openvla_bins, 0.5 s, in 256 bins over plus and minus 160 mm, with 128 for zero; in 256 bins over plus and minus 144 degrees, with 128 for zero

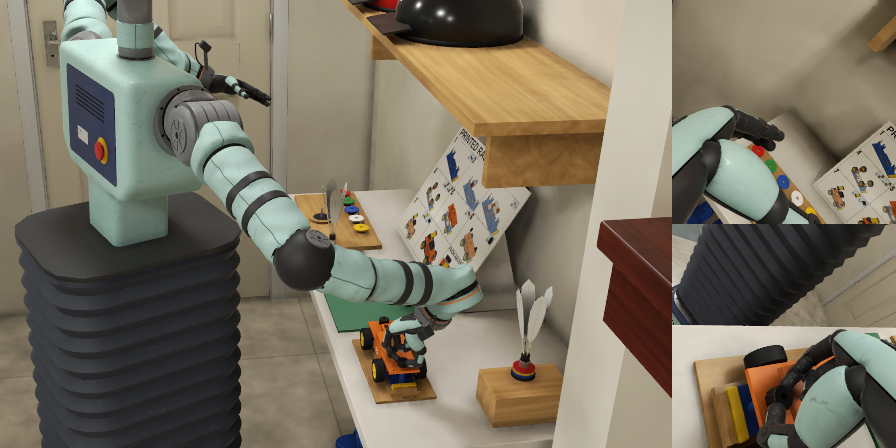R 119 249 1605, 1 93 37, -72 -25 64, 6, tips 14 25 90, 15 51 91, 6 37 54. L -190 -300 2160, 79 48 -37, -44 3 -90, 81, tips 13 10 103, 18 -89 104, 3 -89 105. Base. Camera 1747, 3 -91 -42

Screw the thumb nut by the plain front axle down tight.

128 129 127 126 177 151 0 128 128 128 128 128 128 128 129 127 128 128 128 128 128 128 255 128 128 128 128 128 128 128 128 128 128 128 128
